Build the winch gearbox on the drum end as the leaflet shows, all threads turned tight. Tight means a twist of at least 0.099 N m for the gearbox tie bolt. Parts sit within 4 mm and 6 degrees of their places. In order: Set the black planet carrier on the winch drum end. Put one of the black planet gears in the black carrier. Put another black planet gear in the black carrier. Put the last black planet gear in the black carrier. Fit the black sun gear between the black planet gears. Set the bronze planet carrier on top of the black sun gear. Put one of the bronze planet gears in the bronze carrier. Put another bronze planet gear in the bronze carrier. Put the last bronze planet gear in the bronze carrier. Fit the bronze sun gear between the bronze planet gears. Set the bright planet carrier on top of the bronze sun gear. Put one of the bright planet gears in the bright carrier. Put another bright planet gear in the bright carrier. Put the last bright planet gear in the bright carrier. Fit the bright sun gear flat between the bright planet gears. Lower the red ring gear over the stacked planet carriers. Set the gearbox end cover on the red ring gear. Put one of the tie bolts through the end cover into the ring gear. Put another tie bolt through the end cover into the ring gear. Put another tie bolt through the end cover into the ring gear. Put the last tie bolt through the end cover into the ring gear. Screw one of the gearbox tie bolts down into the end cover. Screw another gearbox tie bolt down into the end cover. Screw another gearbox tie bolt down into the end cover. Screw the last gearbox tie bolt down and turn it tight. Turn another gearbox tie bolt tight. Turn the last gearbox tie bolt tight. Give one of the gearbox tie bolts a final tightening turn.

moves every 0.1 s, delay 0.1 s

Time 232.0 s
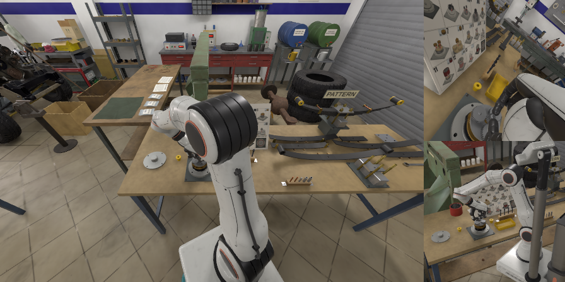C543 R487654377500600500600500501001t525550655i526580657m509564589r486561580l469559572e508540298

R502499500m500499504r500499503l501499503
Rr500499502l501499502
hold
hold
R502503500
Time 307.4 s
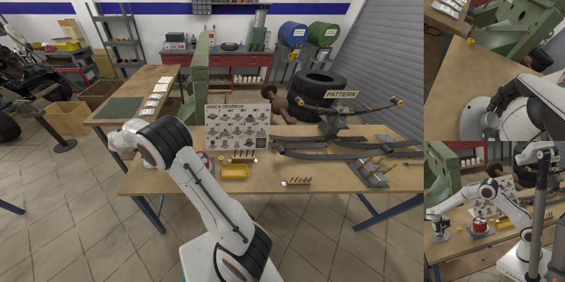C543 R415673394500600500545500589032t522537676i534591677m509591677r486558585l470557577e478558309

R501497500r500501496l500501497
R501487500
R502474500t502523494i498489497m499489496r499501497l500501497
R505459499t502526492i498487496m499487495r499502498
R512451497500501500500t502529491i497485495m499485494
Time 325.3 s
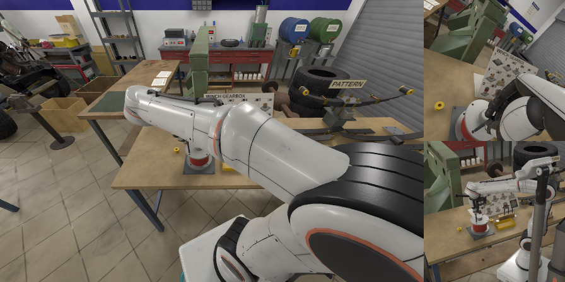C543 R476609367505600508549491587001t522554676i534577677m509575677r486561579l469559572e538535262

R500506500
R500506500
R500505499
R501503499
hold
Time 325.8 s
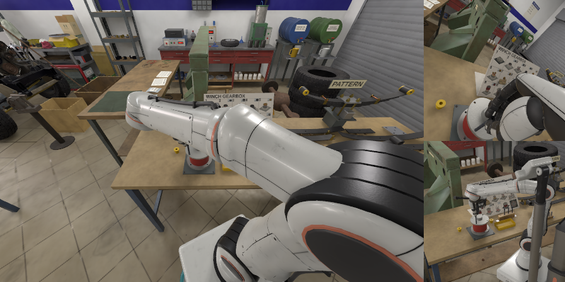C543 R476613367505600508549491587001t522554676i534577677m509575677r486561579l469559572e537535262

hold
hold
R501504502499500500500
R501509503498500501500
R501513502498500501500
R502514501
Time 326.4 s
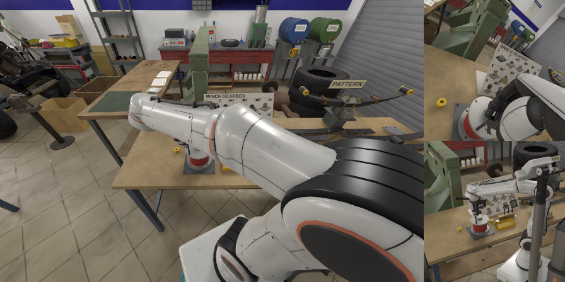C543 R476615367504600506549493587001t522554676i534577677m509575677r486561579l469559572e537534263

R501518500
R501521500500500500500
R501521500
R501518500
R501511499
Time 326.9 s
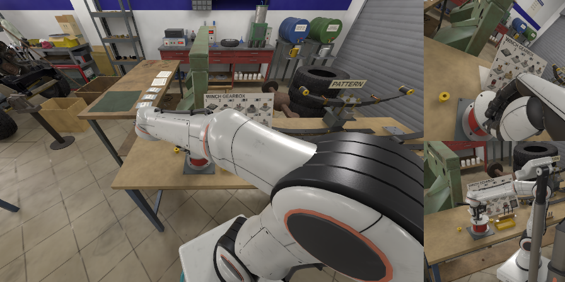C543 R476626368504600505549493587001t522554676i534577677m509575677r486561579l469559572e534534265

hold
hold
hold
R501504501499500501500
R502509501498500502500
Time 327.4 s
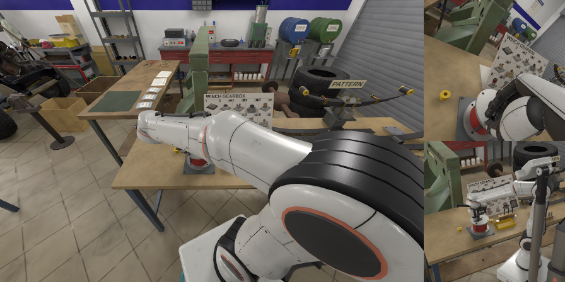C543 R476628367504600505549493587001t522554676i534577677m509575677r486561579l469559572e534534265

R502509500
R501506500
hold
hold
hold
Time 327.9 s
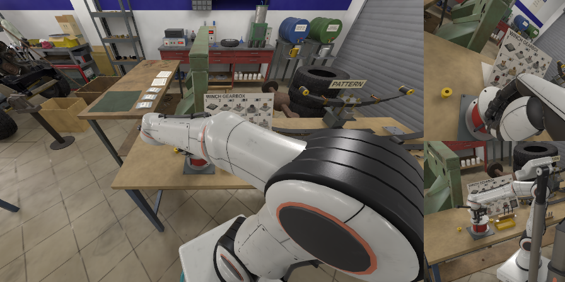C543 R476631368502600504549496587001t522554676i534577677m509575677r486561579l469559572e533534266

Rt500504499i499498499m500498499
Rt499500500i500499500m500499500
Rt500499500i500501500m500501500
Rt500499500i500502500m500502500
Rt500499500i500503500m500503500
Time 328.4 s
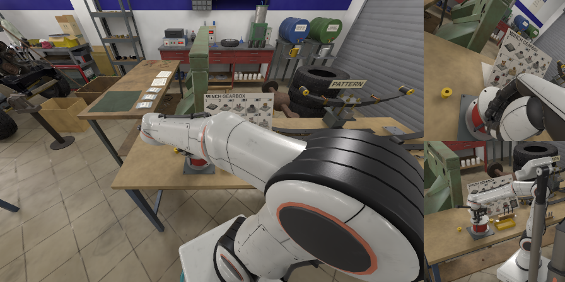C543 R476631368502600504549496587003t522552676i534578678m509576677r486561579l469559572e533534266

Rt500498500i500503500m500503500
Rt500494500i500508500m500510500r500500504l500498504
Rt500494500i500509500m500512500r500498505
Rt500496500i500505500m500513501r500497510l501497505
Rt500500501i500501501m500514504l501499506
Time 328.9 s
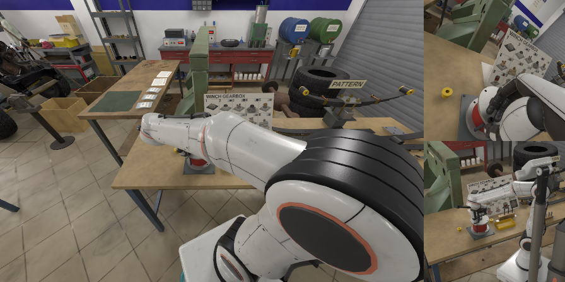C543 R476631367503600504549495587016t521546676i534587677m509580674r486559584l469557576e533534266

Rm500514505r500500505
R502500501t500501500m500514505r500500503l500501504
Rm500514505r500500503l500500502
Rm501514505l500500502
Rr500499502
Rm501514505l501499501
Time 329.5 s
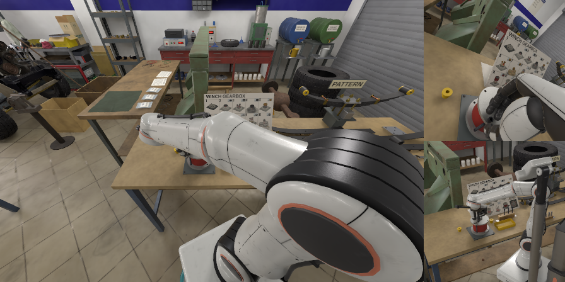C543 R476631367503600504549495587018t521547677i534587678m509585677r486557593l469556583e533534266

Rl501499501
R503499502
R503495502500500500500m501514504
R503494501502500499500
R503497498504500498500m500507502
R503498498504500498500m500503501
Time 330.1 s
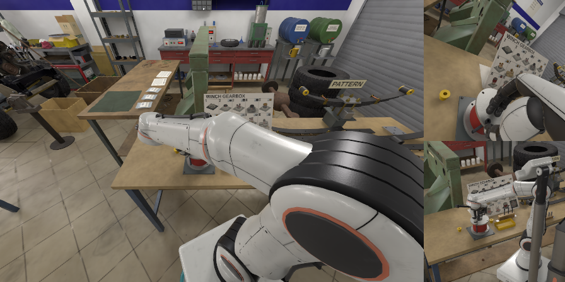C543 R477629367504600506549493587022t521547677i534587678m509594680r486557594l470555584e534534265

R502499499m500500501
Rm500497500
Rm500494498
Rm500492497
R501494500t500499500
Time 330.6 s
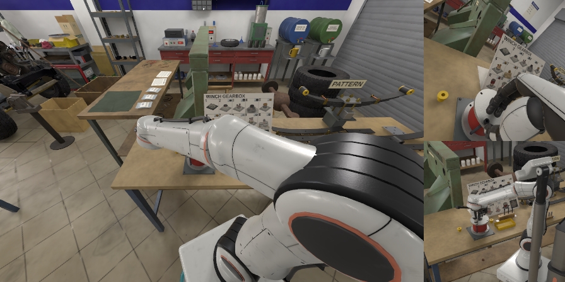C543 R477628367506599510549489587022t521547676i534587678m509594681r486557594l470555584e535534265

R501483500
R510477502
R526478507500502500500
R539487511500503500500
R546497513500503500500
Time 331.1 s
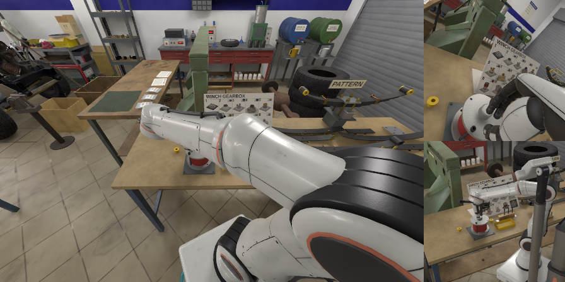C543 R484619369505599509550489586020t521546677i534587678m509588678r486557594l470555584e538535261

R550503514500504500500
R551504514500504500500
R550504513501504499500
R550505513501504499500
R550505514501504499500
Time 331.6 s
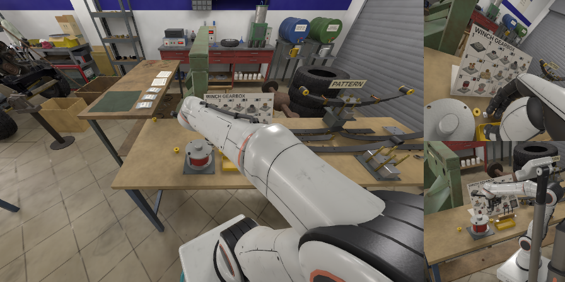C543 R510621376505600508555491583020t521546676i534587678m509588678r486557594l470555584e537537251

R551505514501504499500
R550504514501504499500
R550504514501504498500
R551504514501504498500
R550505513501504499500
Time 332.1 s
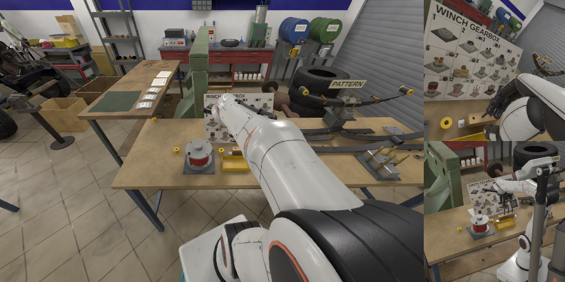C543 R538624384505600507561492579020t521546676i534587678m509588678r486557594l470555584e529536250

R549505513501504499500
R549505513501504498500
R542504512501504498500
R533503509
R521501505
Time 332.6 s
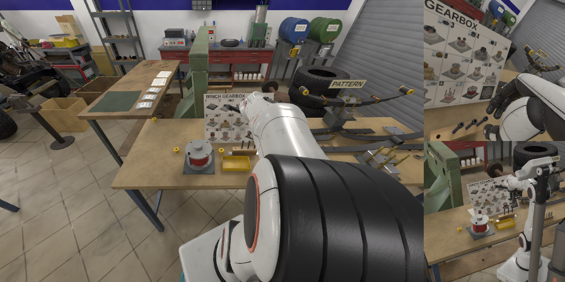C543 R562626391505600506565492575020t521546676i534587678m509588678r486557594l470555584e525534260

R509500502501501498500
hold
R500500500501501499500
hold
hold
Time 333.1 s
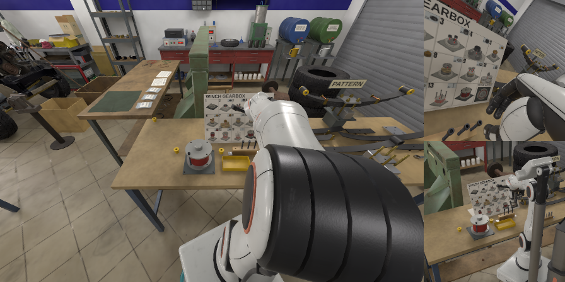C543 R566627392506600507566491574020t521546677i534587678m509588678r486557594l470555584e525534263

R497508503
R494517506
R495522505
R498520502
R499516500
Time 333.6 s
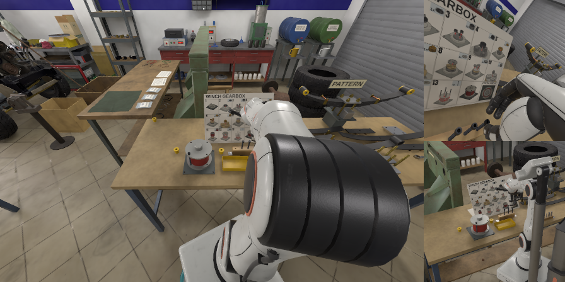C543 R564634394506600507566491574020t521546676i534587678m509588678r486557594l470555584e525534266

R499511500
R500505500
hold
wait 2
R500500499t500504500i500494500m500494500
hold
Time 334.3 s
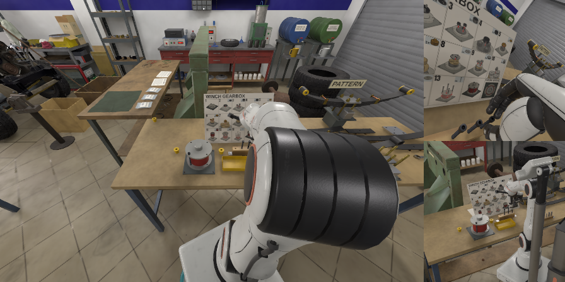C543 R564638394506600507566490574020t521546676i534587678m509588678r486557594l470555584e526534269

Rt500504500i500494499m499494499
Rt500504500i500494499m499494499
Rt500504500i500495500m500494500
Rt500504500i500496500
Rt499500500m501500500
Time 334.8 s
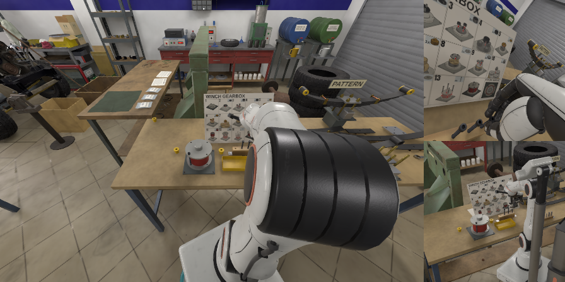C543 R564638394506600507566490574004t522552677i534577678m509578678r486557594l470555584e526534269

Rt500504498i499499499m500499498r500500499
Rt501509497i498497499m499497498r500500496l501501497
Rt501512496i498496498m499495497l501501496
Rt501510497r500500496
Rt501507498m500496498r500500496l501501496
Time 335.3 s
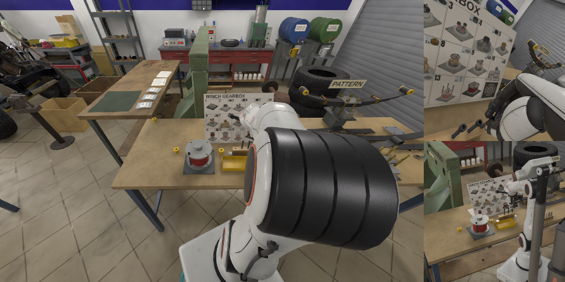C543 R564638394506600507566490574001t521554676i533577678m509577677r486557590l470556581e526534269

Rt501505499i500496499m500497499r500500496
Rr500501496l500501497
Rr500501496l500501497
R500494500t500506498m500497499r500501496l500501497
R500484500
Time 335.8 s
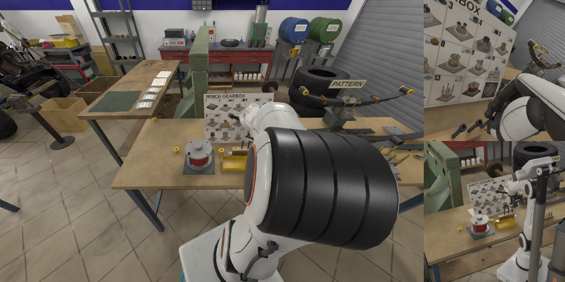C543 R564638394506600507566491574001t522554676i534576678m509577677r486557584l470558576e526534269

R500475500r499501497l500501497
R500471499
R499469499
R496467500t501507498r500502499
R486469500499503500500t501508498i498496499m500496499
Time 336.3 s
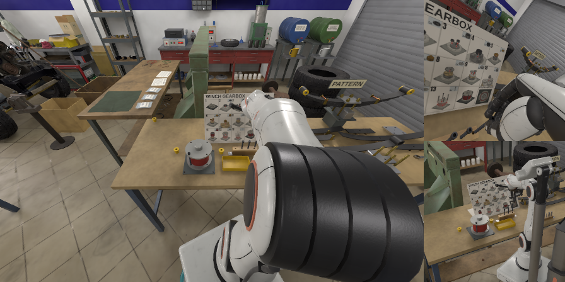C543 R564624394507599508566490574001t521554676i534576678m509577677r486558581l469559573e525534264

R470474499499507500500t501509497i498495498m500496498r500502499
R458479498500510501500t501509497r499502499
R454483498500511501500t501509497i499494497m499496498
R453486498499511500500
R452488499498511500500i499494498
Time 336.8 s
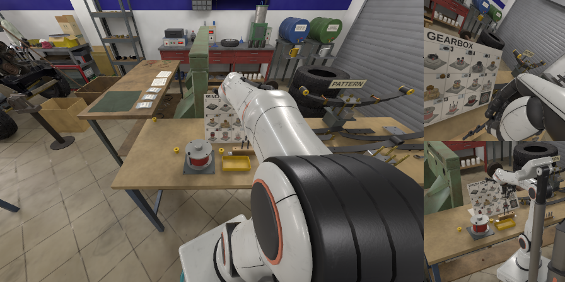C543 R546611393508599507577489562000t522555676i534576677m508576677r485561579l469559572e527534261

R452490499498511501500
R452492499499511502500
R451495498499511501500
R451497498498511501500
R450499499498511501500
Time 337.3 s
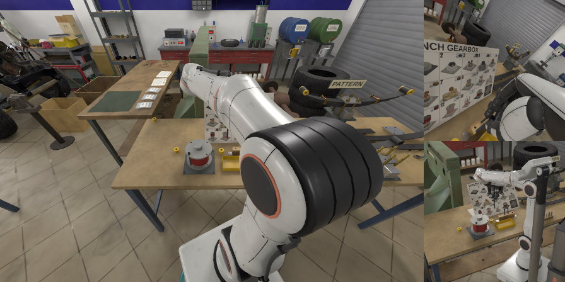C543 R520606392509599506589489545000t522555676i534576678m508576677r485561579l469559572e526533272

R451501499499511501500
R452502498499511501500
R452503498499511501500
R453504498499511501500
R453504498499512501500
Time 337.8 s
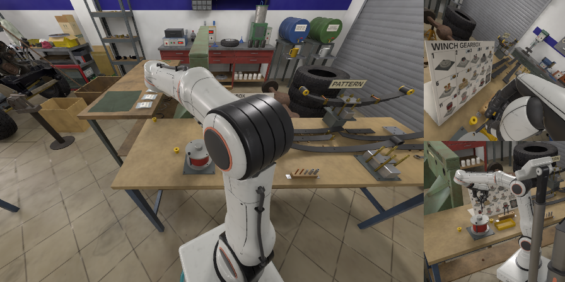C543 R493606390510599503596489525000t522555676i534576678m508576677r485561579l469559572e516536288

R459504499499510501500
R467505499499508501500
R479503499499505501500
R491501499
hold
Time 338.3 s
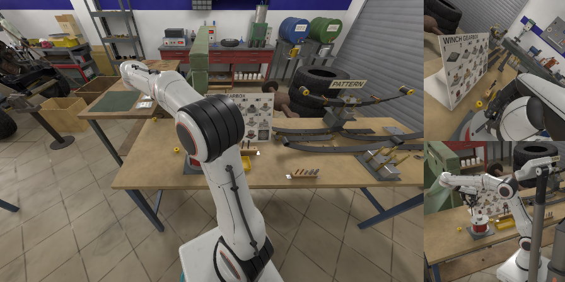C543 R476608390510599501599490510000t522555676i534576678m508576677r485561579l469559572e503542301

R502500500500500501500t500507498m500497499
Rt500505499i498495498m501498499
R501501500
R500504501
R500506502i499496499
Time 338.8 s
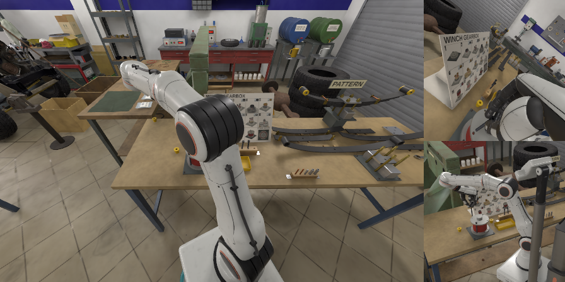C543 R475608390509600501599490510001t521554676i534576678m509576677r485561579l469559572e503542301

R501506501
R501505500
R501505500
R501504499
hold
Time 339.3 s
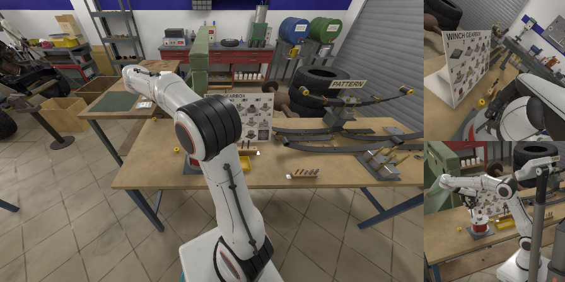C543 R475612391510600501599490510001t521554676i534576678m509576677r485561579l469559572e502542302

Rt500507498i499495498
Rt501509498i498494498
Rt501510497i498495498m499496499
R501502500
R501506500i499495498
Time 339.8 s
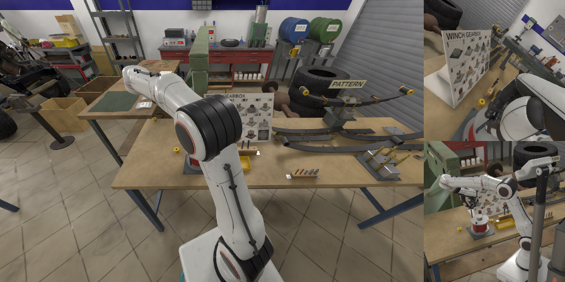C543 R475612391509600501599490510000t521554676i534576678m509576677r485561579l469559572e502542302

R501506499t501510497m500496498
Rt500503499i500498499m500499499
R501499499i500499500
Rm500499500
hold
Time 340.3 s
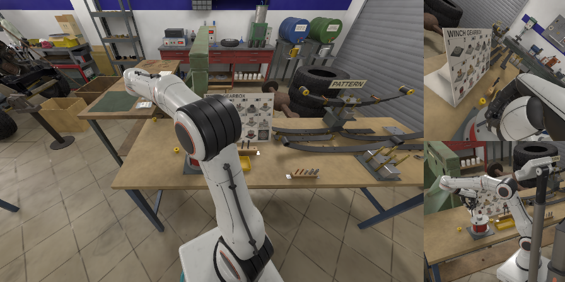C543 R475614391510600501599490510000t522559675i533574677m508574676r485561579l469559572e502543302

R502497499
R502493499i499498499
R501490499
R501489499
R501492500
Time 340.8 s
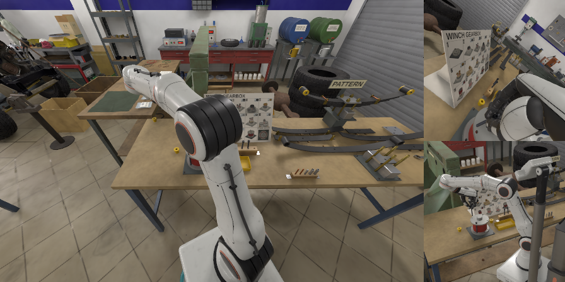C543 R475612390509600501599491510000t522559675i533574677m508574677r485561579l469559572e502542302

R501496499
R501499499
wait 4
R502499499
hold
hold
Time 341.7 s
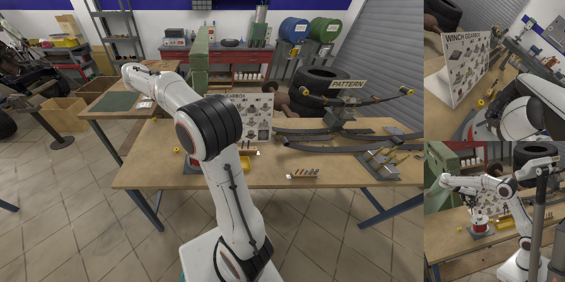C543 R475610391510600501599490510000t522559675i533574677m508574677r485561579l469559572e503542302

hold
R499501497
R496503495
R495503493
R496503494
R498504496
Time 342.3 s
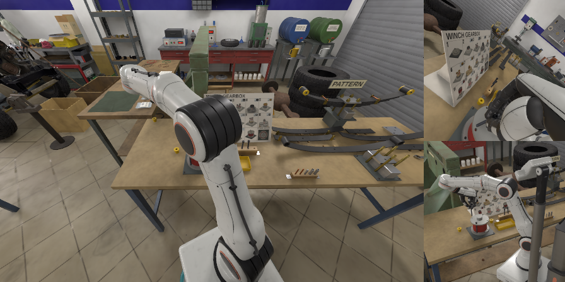C543 R474611389510600501599490510000t522559675i533574677m508574677r485561579l469559572e502542301

R500506498
R501506499
R501505499
hold
hold
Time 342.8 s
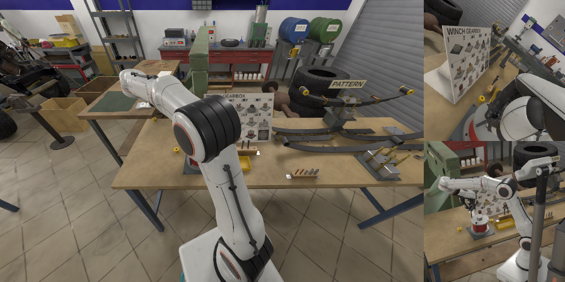C543 R473615388510600501599490510000t522559675i533574677m508574677r485561579l469559572e502542301

hold
R502501501499500501500
R503502503497500502500
R504503503496500503500
R504503503497500503500
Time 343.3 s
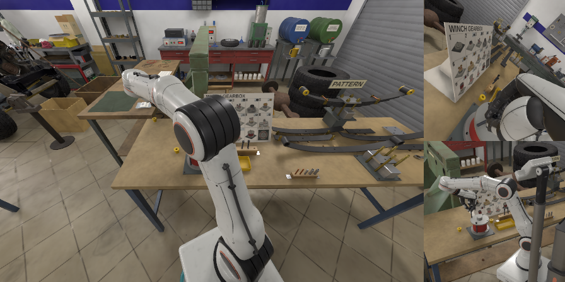C543 R473616389508600498599493510000t522559675i533574677m508574677r485561579l469559572e502543302

R504503503497500503500
R504503503497500502500
R504505502497500502500
R502508501497500502500
R502515501
